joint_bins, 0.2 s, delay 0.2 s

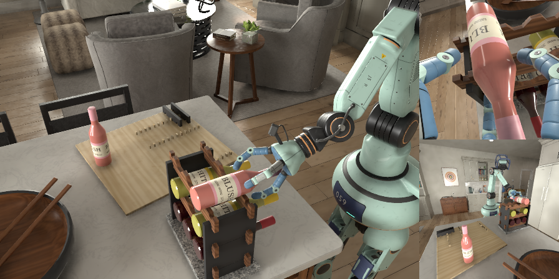R joints -15 1 130 -133 27 -84, 549 63 293, 90 -9 -43, -36 -72 -60, 82, tips 0 -49 147, 42 24 147, -42 25 147. Torso joints 320. Base. Camera 928 663 954, -33 -73 -60, -90 43 -2

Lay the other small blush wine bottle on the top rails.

125 120 126 173 121 85 154 128 128 128 128 128 128 128 128 128 128 128 128 128
